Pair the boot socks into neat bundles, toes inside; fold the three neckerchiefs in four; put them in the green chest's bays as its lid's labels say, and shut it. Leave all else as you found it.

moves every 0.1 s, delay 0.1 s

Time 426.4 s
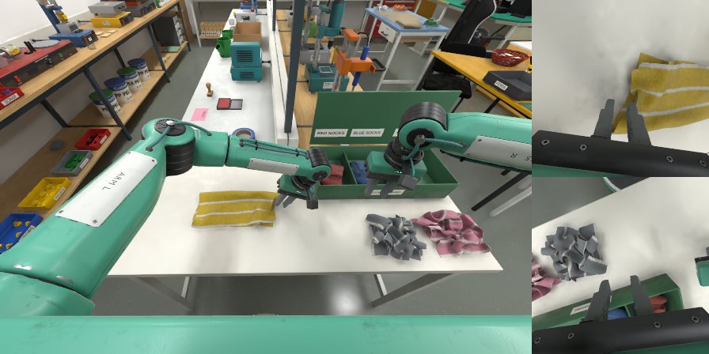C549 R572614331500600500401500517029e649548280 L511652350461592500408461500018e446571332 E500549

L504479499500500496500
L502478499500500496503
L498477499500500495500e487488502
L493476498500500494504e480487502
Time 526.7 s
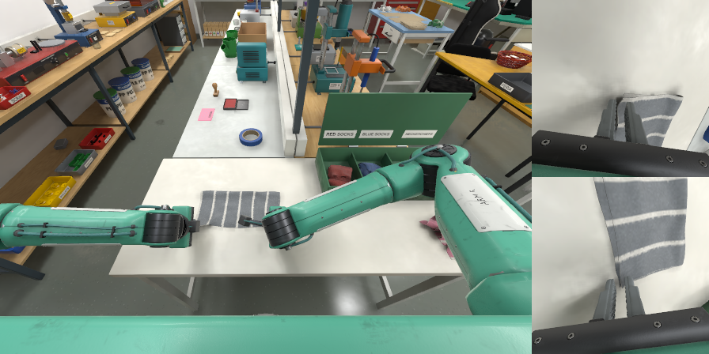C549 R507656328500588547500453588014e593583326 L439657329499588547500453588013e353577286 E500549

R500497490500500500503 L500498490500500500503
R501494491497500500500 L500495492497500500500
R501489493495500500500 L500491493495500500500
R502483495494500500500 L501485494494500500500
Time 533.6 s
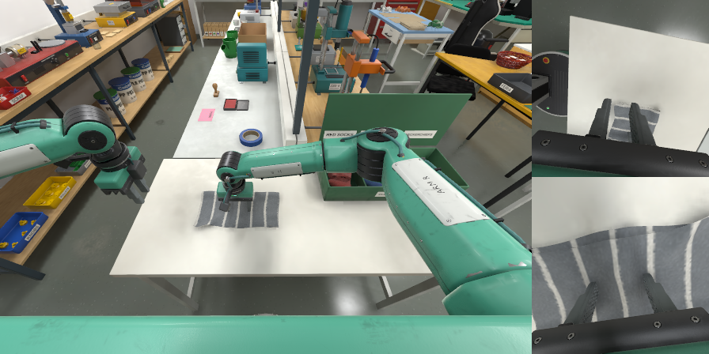C549 R474660349500600500400500501064e562577332 L415614330500600500500500600026e344555271 E500549

hold
hold
R502503499500500500495
hold
hold
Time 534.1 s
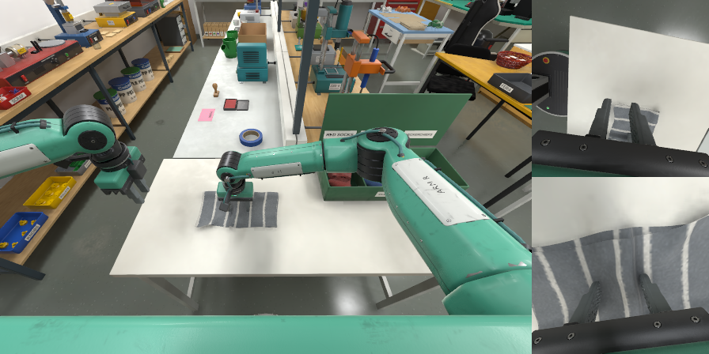C549 R474660349500600500400500501055e562577332 L415614330500600500500500600026e344555271 E500549

hold
R501502499500500500495
hold
R501503499
hold
R502503499500500500495
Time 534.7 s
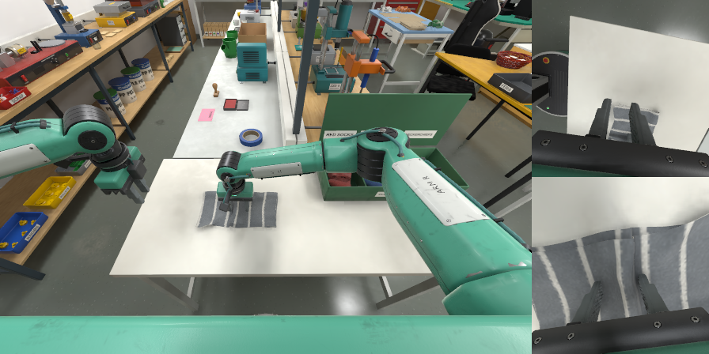C549 R474660349500600500400500501050e562577332 L415614330500600500500500600026e344555271 E500549

hold
hold
hold
R502503498500500500495
hold
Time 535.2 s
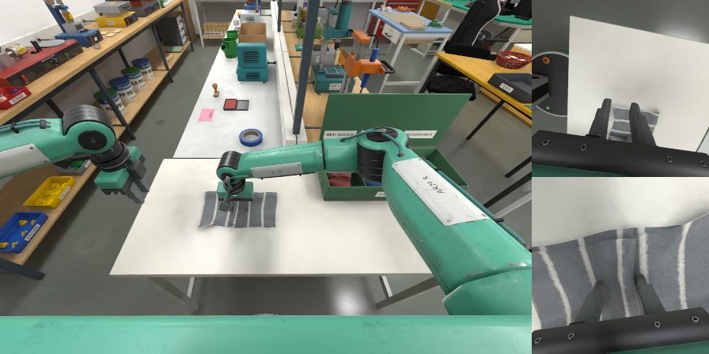C549 R474660349500600500400500501046e562577332 L415614330500600500500500600026e344555271 E500549

hold
hold
R501502499500500500495
hold
R501503499
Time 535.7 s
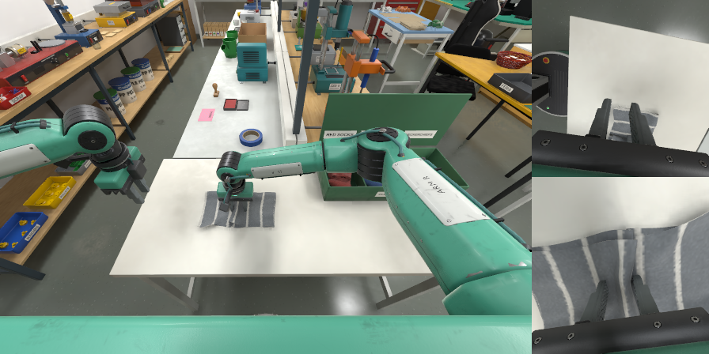C549 R474660349500600500400500500036e562577332 L415614330500600500500500600026e344555271 E500549

hold
R502503498500500500495
hold
hold
hold
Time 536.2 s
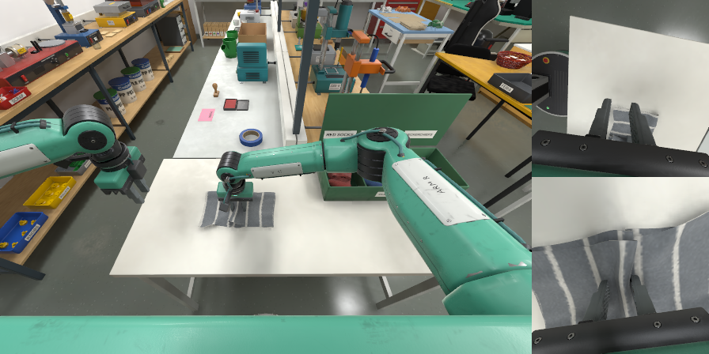C549 R474660349500600500400500500031e562577332 L415614330500600500500500600026e344555271 E500549

R501503499500500500495
hold
hold
hold
R502503499500500500496
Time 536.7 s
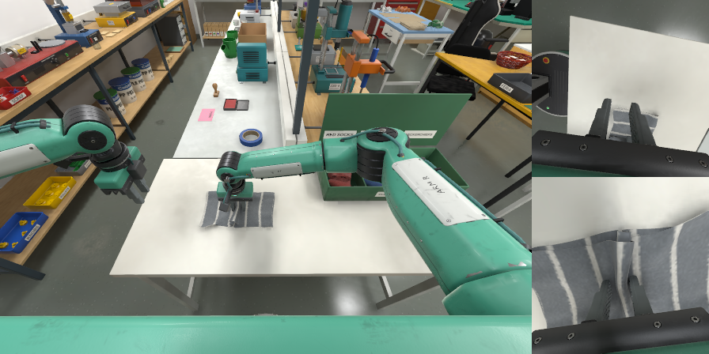C549 R474660349500600500400500500026e562577332 L415614330500600500500500600026e344555271 E500549

hold
hold
hold
R502503498500500500495
hold
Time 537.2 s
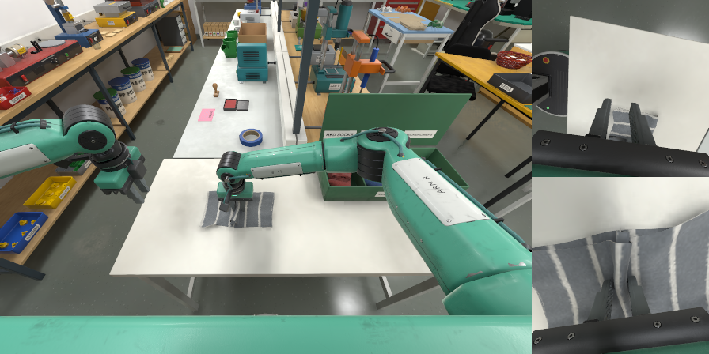C549 R474660349500600500400500500018e562577332 L415614330500600500500500600026e344555271 E500549

hold
hold
R501503499500500500494
hold
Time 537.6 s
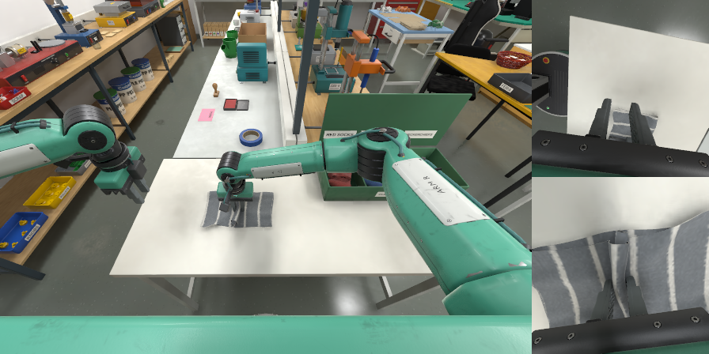C549 R474660349500600500400500500014e562577332 L415614330500600500500500600026e344555271 E500549

hold
hold
R502503499500500500495
hold
hold
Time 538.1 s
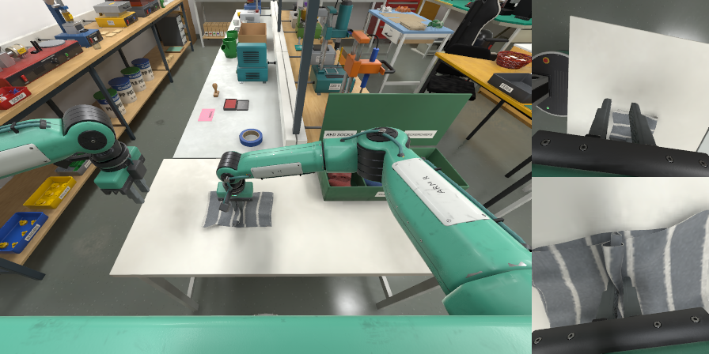C549 R474660349500600500400500500008e562577332 L415614330500600500500500600026e344555271 E500549

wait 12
R502504499
hold
R502503498
hold
hold
hold
hold
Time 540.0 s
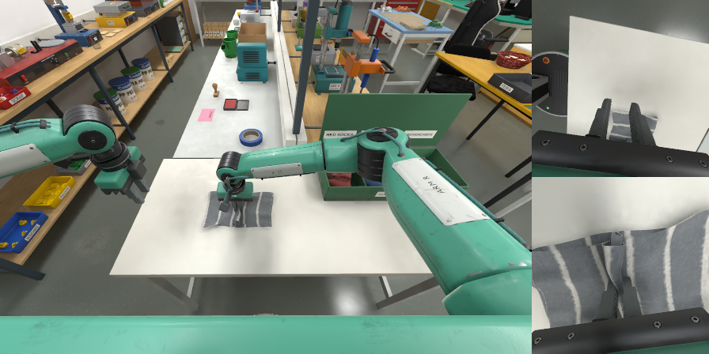C549 R474660349500600500400500500008e562577332 L415614330500600500500500600026e344555271 E500549

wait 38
R502500499500500500497
R502501499
R502501499
hold
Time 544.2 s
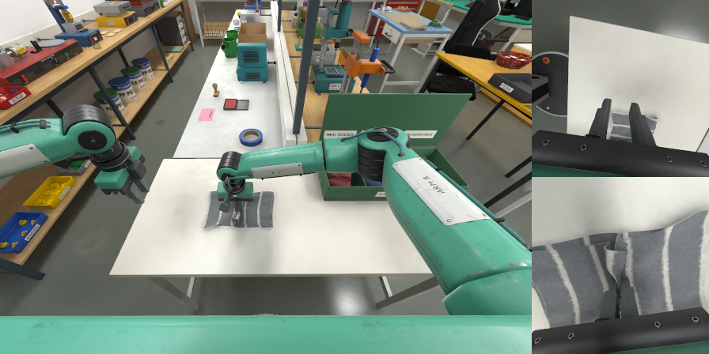C549 R474660349500600500400500500004e562577332 L415614330500600500500500600026e344555271 E500549

R502500499
hold
R502499499
hold
R501499499
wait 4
R500499499
hold
hold
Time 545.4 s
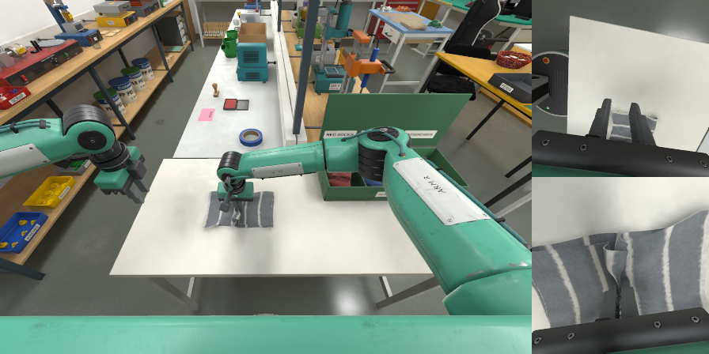C549 R475660348500600500400500500004e562577332 L415614330500600500500500600026e344555271 E500549

hold
R501496499
R501493499499500500500
R501488499
R501485499
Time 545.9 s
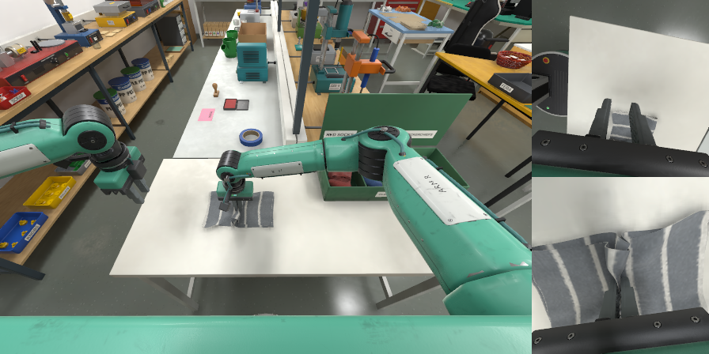C549 R475658348500600499400500500004e563575332 L415614330500600500500500600026e344555271 E500549

R501482499
R501481499
R501480499
R501480499
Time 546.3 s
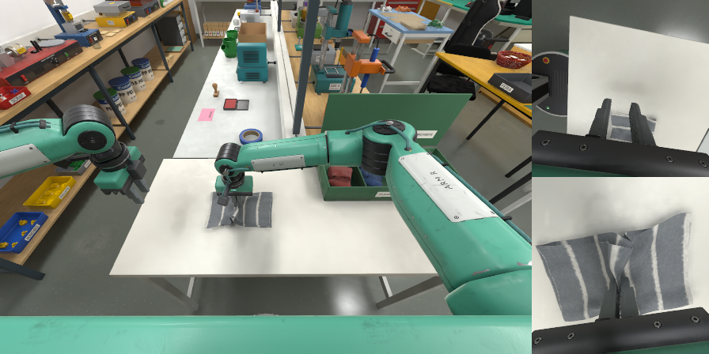C549 R475651348500600499400500500004e563572333 L415614330500600500500500600026e344555271 E500549

R501478499
R501475499
R501473499
R501472499
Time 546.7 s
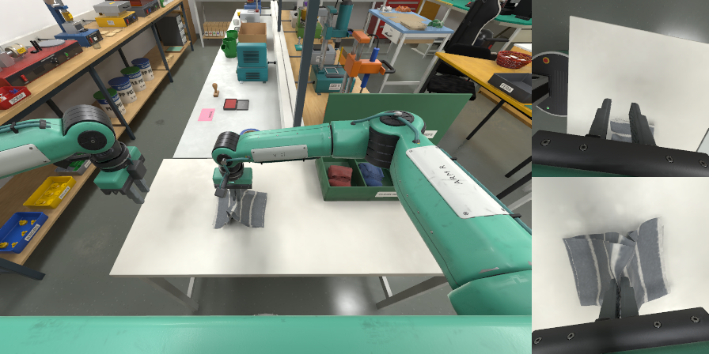C549 R474641348500600499400500500004e565566334 L415614330500600500500500600026e344555271 E500549

R501472499
R501473498
R501474499
R501476499
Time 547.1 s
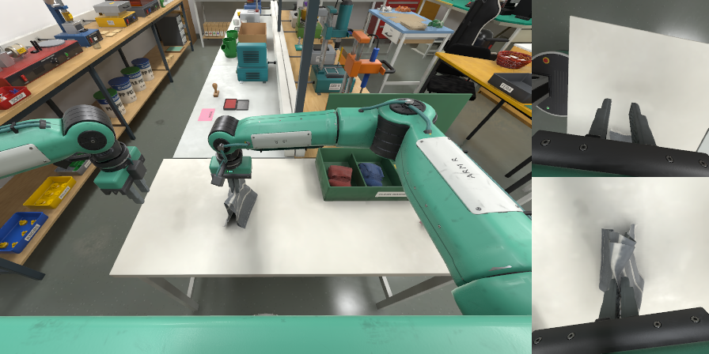C549 R475630348500600499400500500004e566561334 L415614330500600500500500600026e344555271 E500549

R501480499
R500483498
R501487499
R501491499
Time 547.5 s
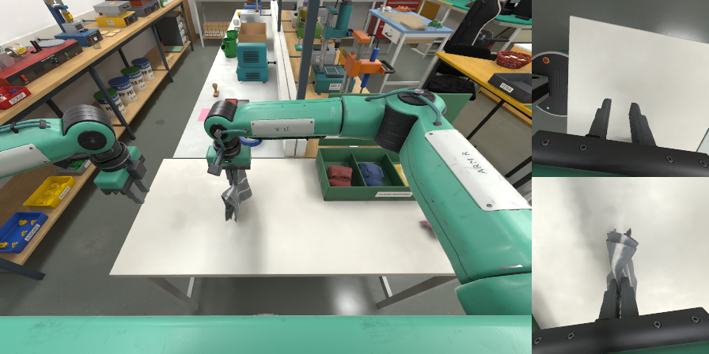C549 R474621348500600499400500500004e566556334 L415614330500600500500500600026e344555271 E500549

hold
hold
hold
hold
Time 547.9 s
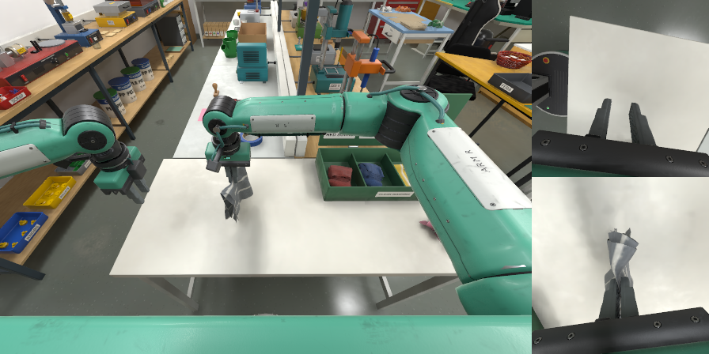C549 R474619349500600499400500500004e566555334 L415614330500600500500500600026e344555271 E500549

hold
hold
hold
hold
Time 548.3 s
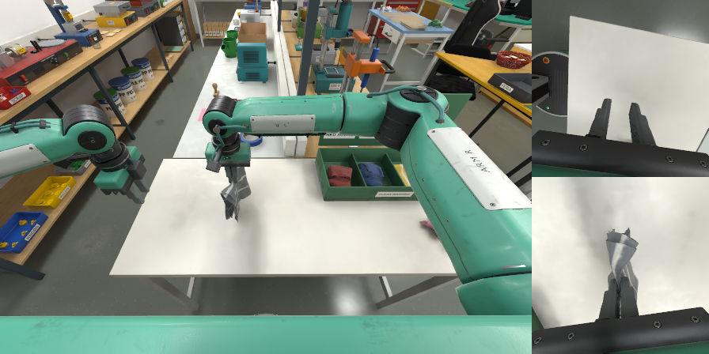C549 R474620348500600499400500500004e566555334 L415614330500600500500500600026e344555271 E500549

hold
hold
hold
hold
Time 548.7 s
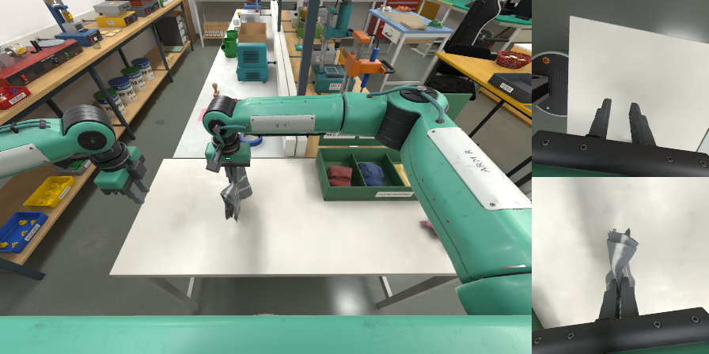C549 R474620348500600499400500500004e566555334 L415614330500600500500500600026e344555271 E500549

hold
hold
hold
hold
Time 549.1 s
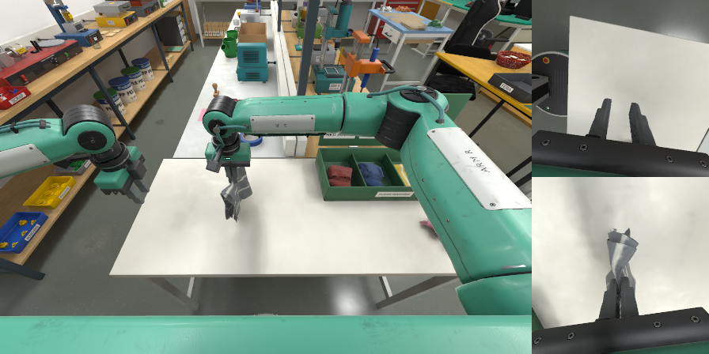C549 R474620348500600499400500500004e566555334 L415614330500600500500500600026e344555271 E500549

hold
R503496499500505500500
R506492499500511500500
R510486499501513500500
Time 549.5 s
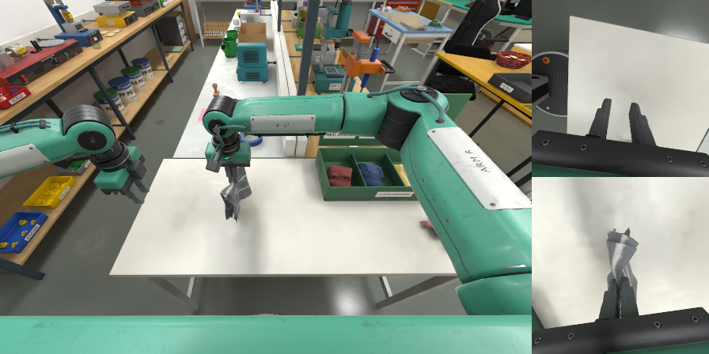C549 R475619348500600499400500506004e567554334 L415614330500600500500500600026e344555271 E500549

R513482499501513500500
R516479499500513500500
R518478499500513500500
R520478499500513500500
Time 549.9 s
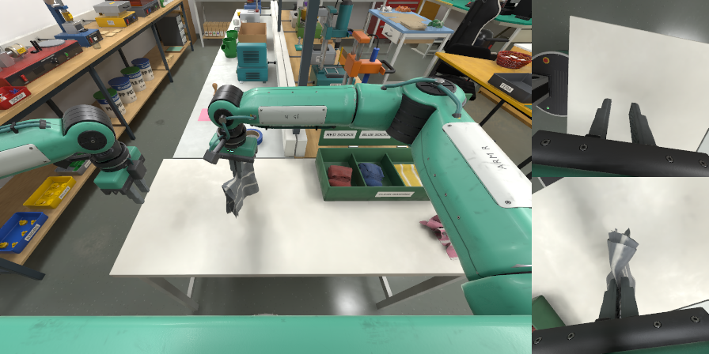C549 R480611349500600500403500525004e573550333 L415614330500600500500500600026e344555271 E500549

R520479499500513500500
R520482499500513500500
R520485499500513500500
R520489499500514500500
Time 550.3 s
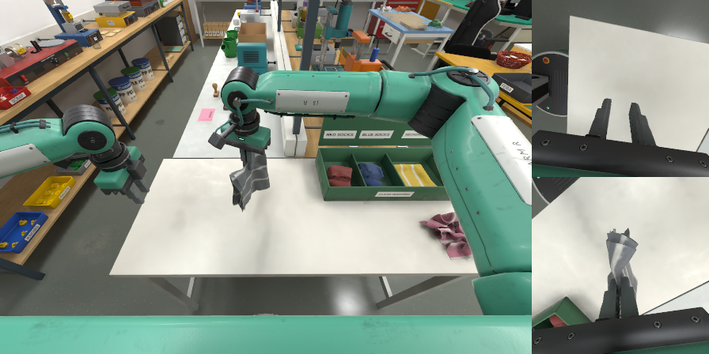C549 R489603349500600500410500543004e581545331 L415614330500600500500500600026e343555271 E500549

R521492499500515500500
R523493500500515500500
R525493500500516499500
R527493500500516499500
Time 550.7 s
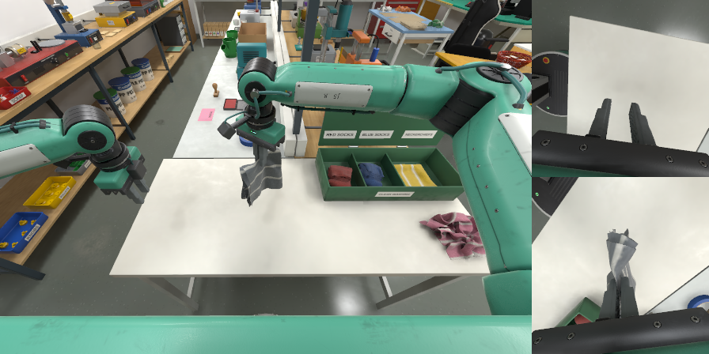C549 R498600349500600500422500562004e590544329 L415614330500600500500500600026e343555271 E500549

R529494500500516500500e524494491
R530494500500515500500
R530494501500516500500
R529495501500516500500
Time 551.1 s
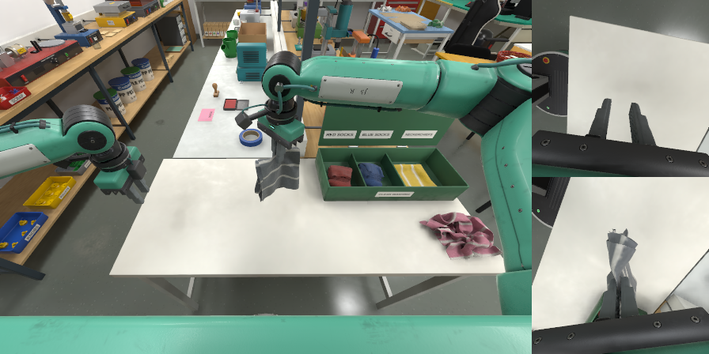C549 R510597349501600500439500579004e601541324 L415614330500600500500500600026e343555271 E500549

R529495500500516500500
R528495500500516500500
R526496501500515500500
R524497501500516500500
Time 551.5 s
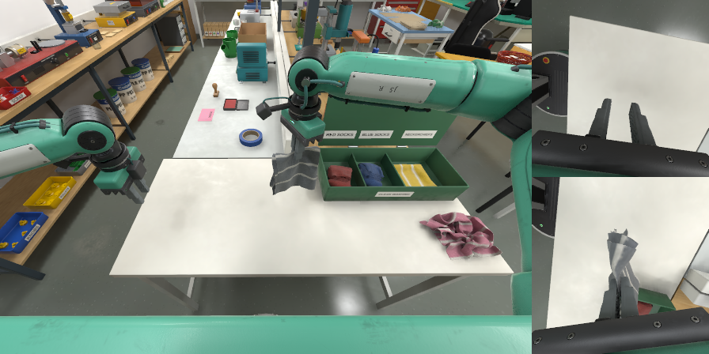C549 R522596350500600500460500592004e611541319 L415614330500600500500500600026e343555271 E500549

R522497500500516500500
R519497500500516500500
R515497500500516500500
R510498500500515500500
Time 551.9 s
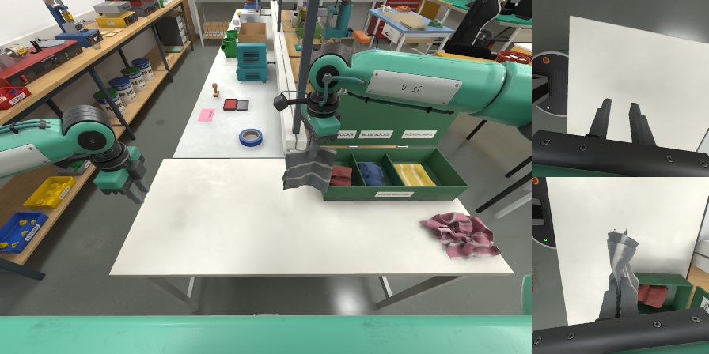C549 R530595351500600500483500599004e617541315 L415614330500600500500500600026e343555271 E500549

R507498500500514500500e503496497
R504499499500509500500
hold
R500500498500501500500
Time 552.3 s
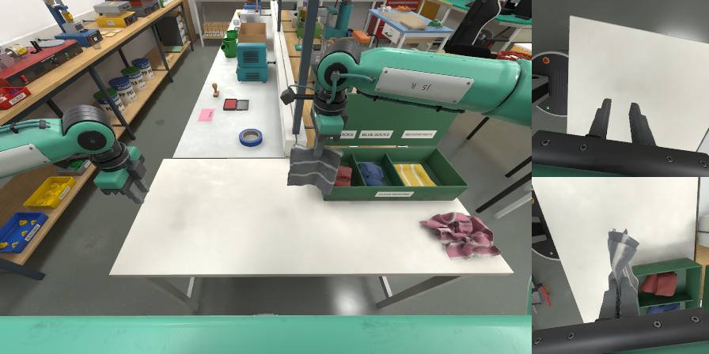C549 R533594351500600500500500600004e618540314 L415614330500600500500500600026e343555271 E500549

hold
R501499499
hold
hold
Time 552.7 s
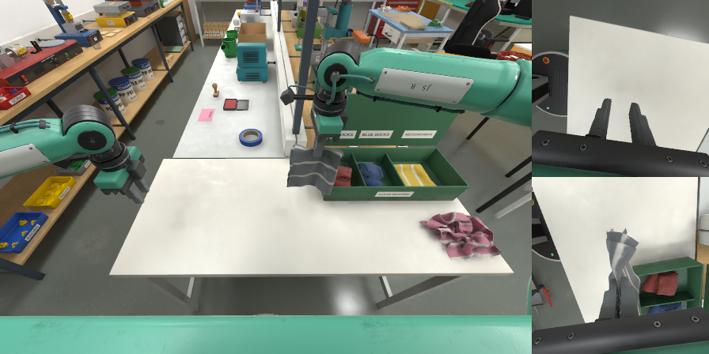C549 R533594351500600499500501600004e618540314 L415614330500600500500500600026e343555271 E500549

hold
B500497500
B500491500
B500482500
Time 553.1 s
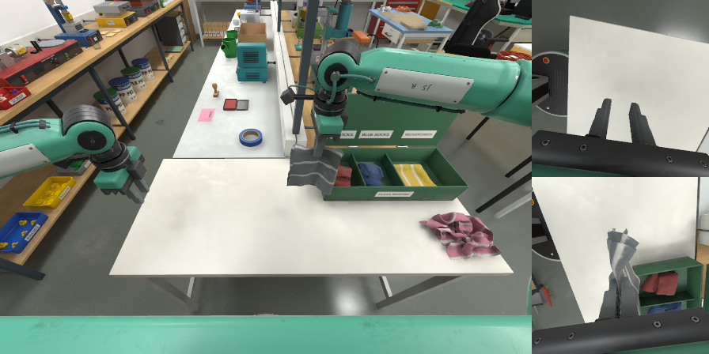C549 R533594351501600499500501600004e619540314 L415615330500600500500500600026e345555271 E500549

B500472501
B500463501
B500456501
B500449500
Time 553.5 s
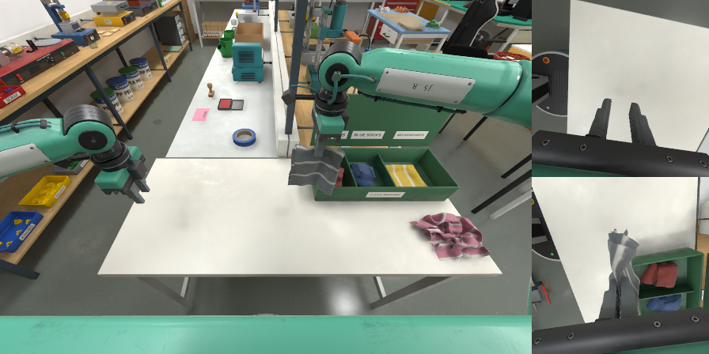C549 R533594351500600499500501600004e622540314 L416614330500600500500500600026e347555271 E500549

B500444501
B500439501
B500434501
B500431501
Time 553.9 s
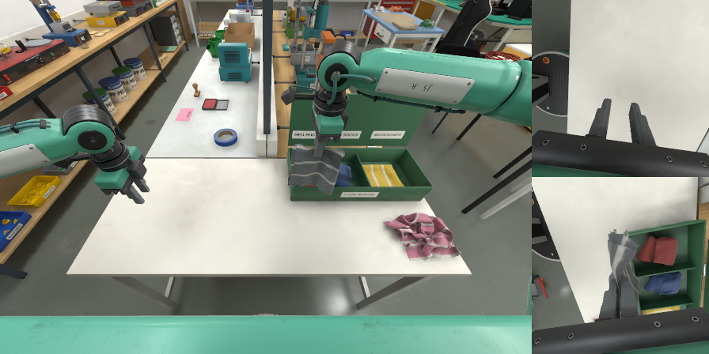C549 R533594351500600499500501600004e618540314 L415614330500600500500500600026e344555271 E500549

B500430501
B500431501
B500431501
B500433501
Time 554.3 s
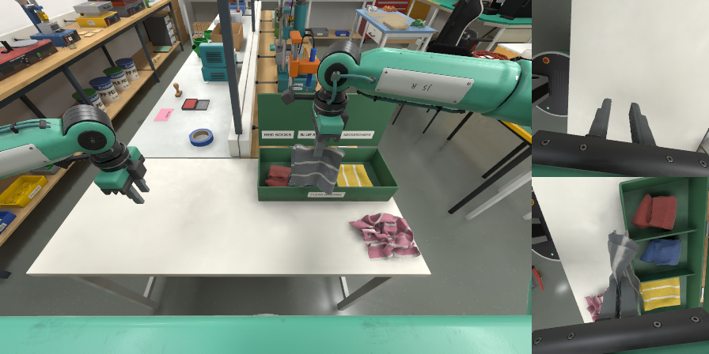C549 R533594351500600499500501600004e621540314 L415614330500600500500500600026e347555271 E500549

B500437501
B500444501
B499449500
B499455500
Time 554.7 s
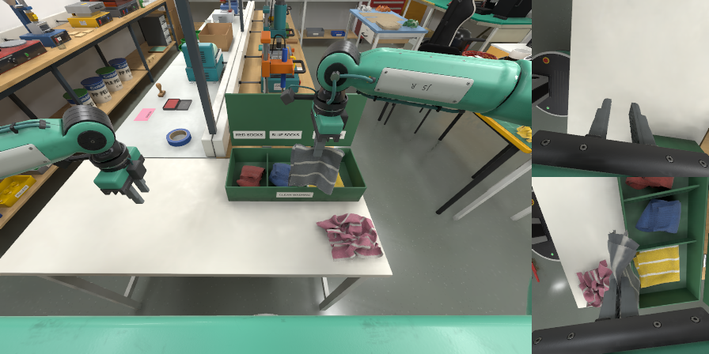C549 R532594351500600499500501600004e617540314 L414614330499600500500500600026e342555271 E500549

B500463501
B500471501
B500480500
B500490500
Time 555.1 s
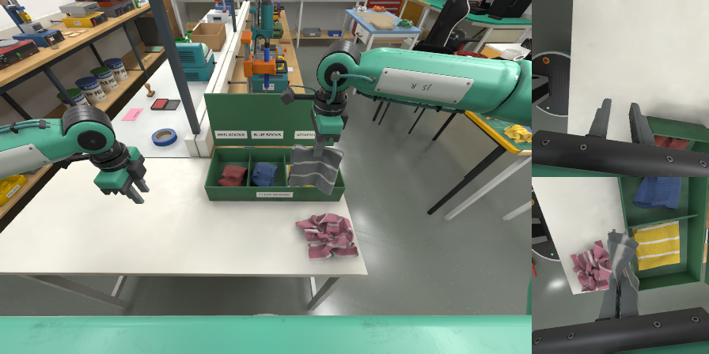C549 R532594351500600499500501600004e618540314 L415614330499600500500500600026e343555271 E500549

hold
hold
hold
hold
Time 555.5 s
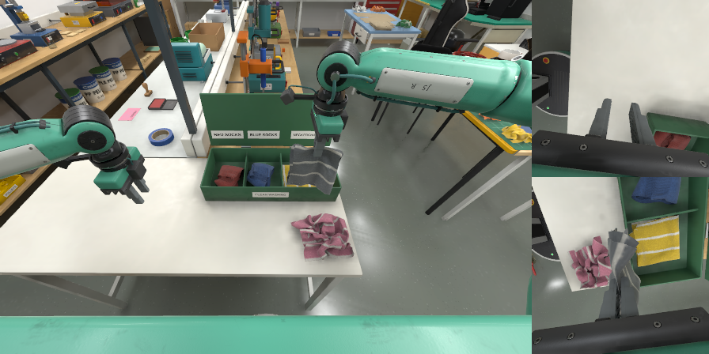C549 R533594351500600499500501600004e618540314 L415614330500600500500500600026e343555271 E500549

hold
hold
hold
hold
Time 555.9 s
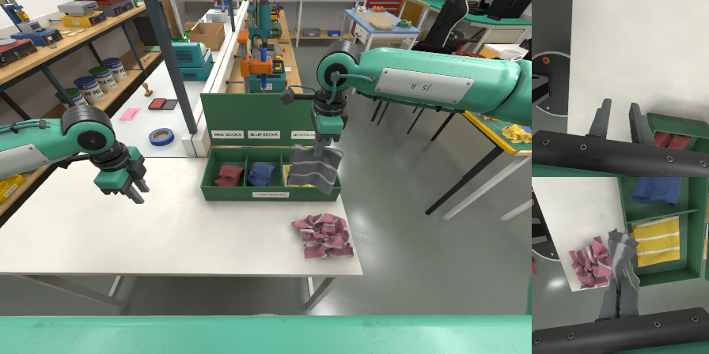C549 R533594351500600499500501600004e618540314 L415614330500600500500500600026e343555271 E500549

hold
hold
hold
hold
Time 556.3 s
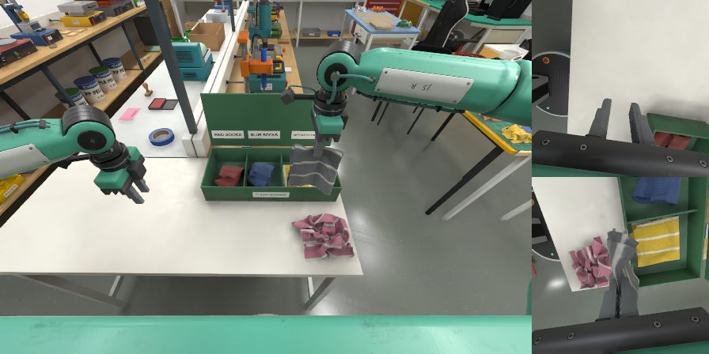C549 R533594351500600499500501600004e618540314 L415614330500600500500500600026e343555271 E500549

hold
hold
hold
R501502497
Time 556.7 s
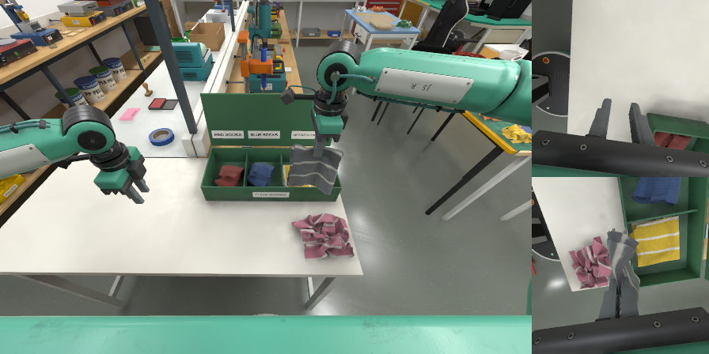C549 R533594351500600499500501600004e618540314 L415614330500600500500500600026e343555271 E500549

R502506495
R503511493
R504514492
R503516492501501501500
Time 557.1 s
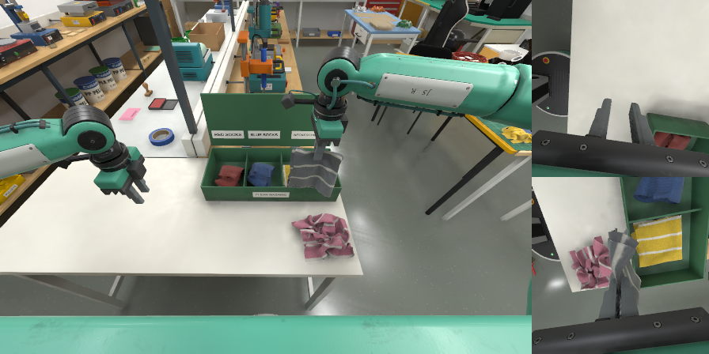C549 R533597350500600499500501600004e619541314 L415614330500600500500500600026e343555271 E500549

R502516494
R502515497
R501513499
R500513502
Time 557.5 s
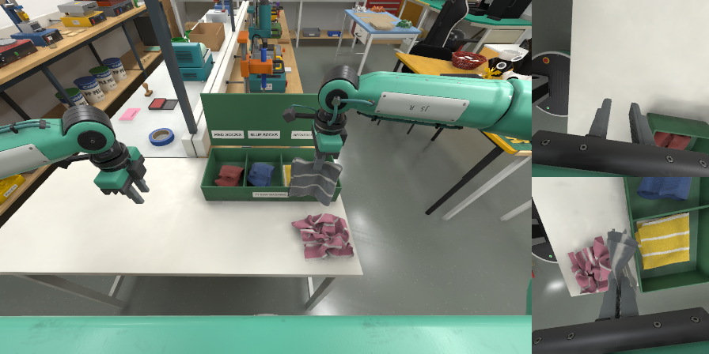C549 R534605348500600500501500600004e621546313 L415614330500600500500500600026e343555271 E500549

R501514503
R501513504
R501513505
R501513506
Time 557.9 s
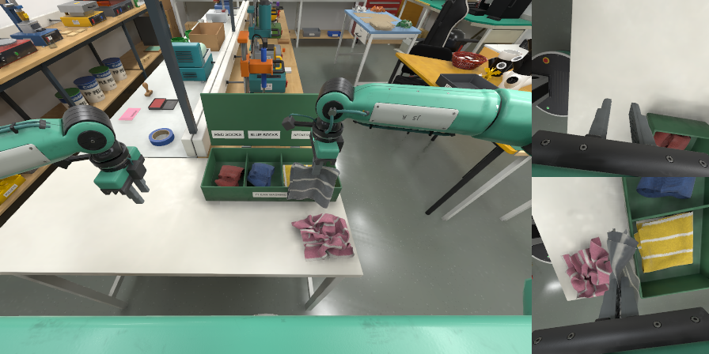C549 R534611349500600500501500600004e620549314 L415614330500600500500500600026e343555271 E500549

R501513508
R501512511
R501512513
R501513514e491503506
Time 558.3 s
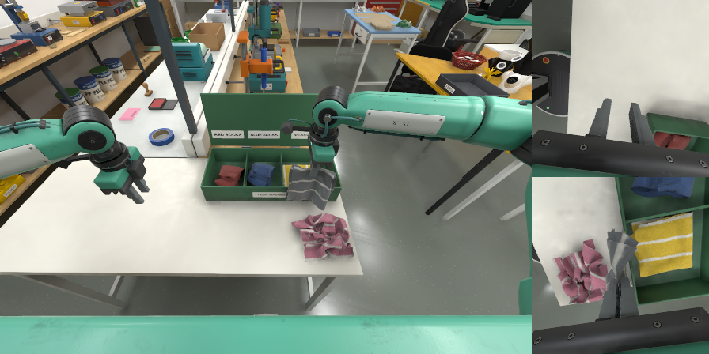C549 R534617354500600500501500600004e618552316 L415614330500600500500500600026e343555271 E500549

R500513514e493504505
R500513514
R501514514
R501515514
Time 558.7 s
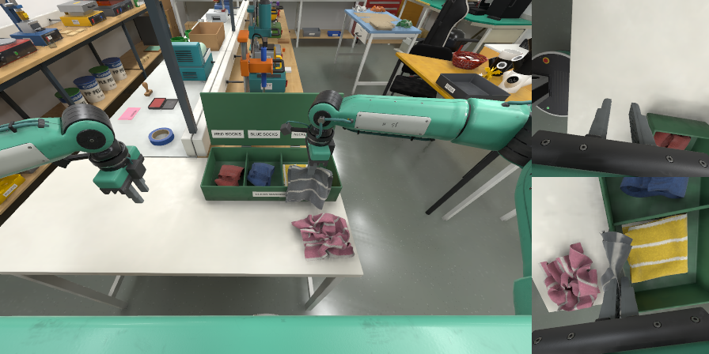C549 R534622360500600500501500600004e616553317 L415614330500600500500500600026e343554271 E500549

R501516515
R501515515
R501515514
R501516514
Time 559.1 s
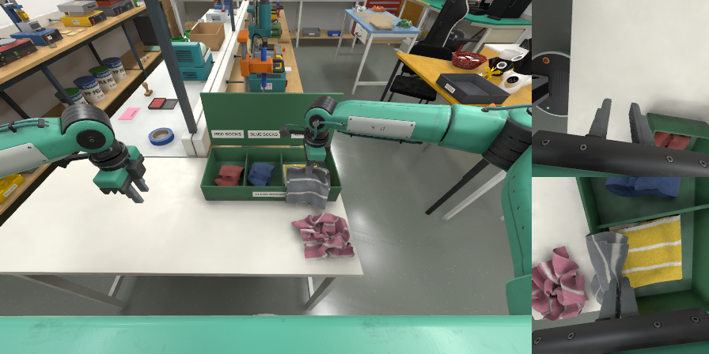C549 R534630367500600500501500600004e612558320 L415614330500600500500500600026e343554271 E500549

R501517515
R501517515
R501516515
R501513512
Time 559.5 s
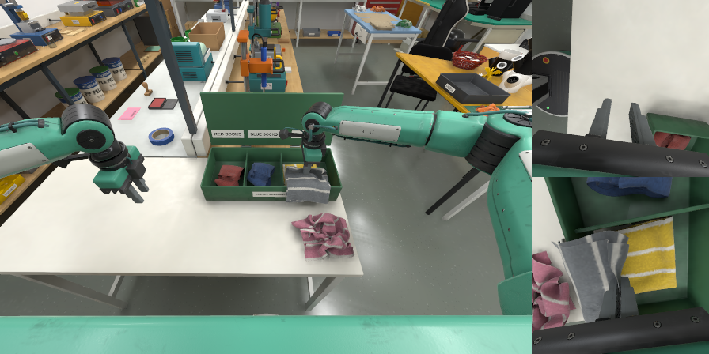C549 R534638374500600500501500600004e608562322 L415614330500600500500500600026e343554271 E500549

R501509507
R500503503
hold
R501499499
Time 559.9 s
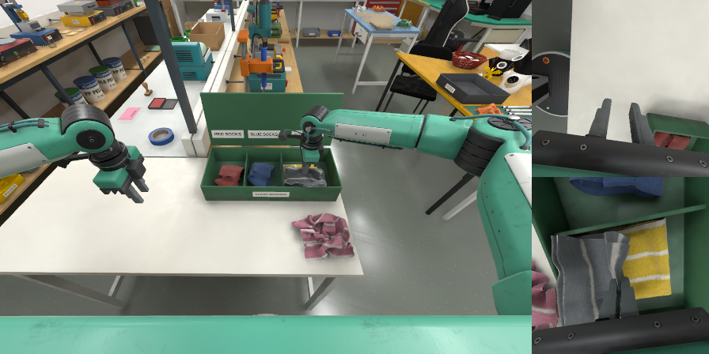C549 R534641377500600500501500600004e607564323 L415614330500600500500500600026e343554271 E500549

hold
hold
hold
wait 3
R500501502
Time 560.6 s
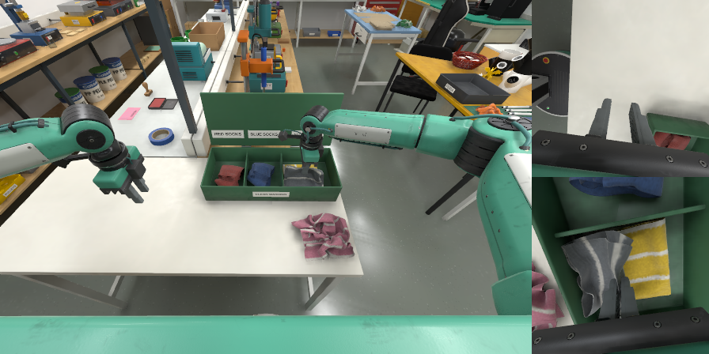C549 R534641377500600500501500600004e607564323 L415614330500600500500500600026e343554271 E500549

R500503505502501500500
R499506509
R499508512502500500500
R500509513503500500500
